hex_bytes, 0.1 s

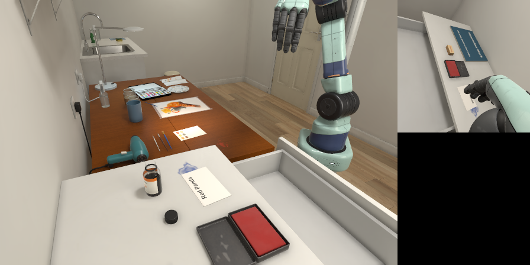R 248 98 655, 0 100 0, -38 0 -93, 96, tips 15 -12 123, 21 106 124, 4 106 125, -13 107 122, -28 104 102. Camera 1357, 0 49 87, 100 1 0

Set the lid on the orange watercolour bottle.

8008008008008008000008008008008008008008007E6800800800800800800800
